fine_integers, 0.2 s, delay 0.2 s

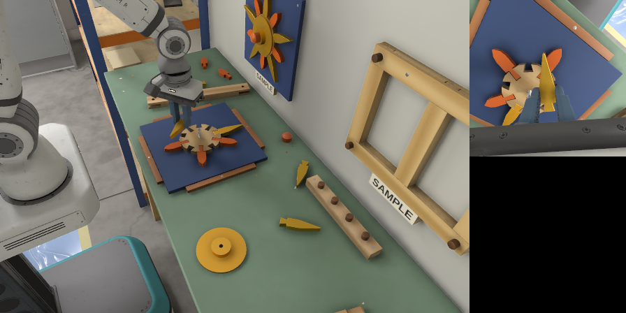R 428 -65 84, 0 1 -100, -58 81 1, 21. Camera 192 -730 639, 36 61 -70, 86 -51 0
42841,-6451,8442,9596,-29905,-206,2084

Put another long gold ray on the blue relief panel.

40818,-11618,5861,8428,-30190,-106,0
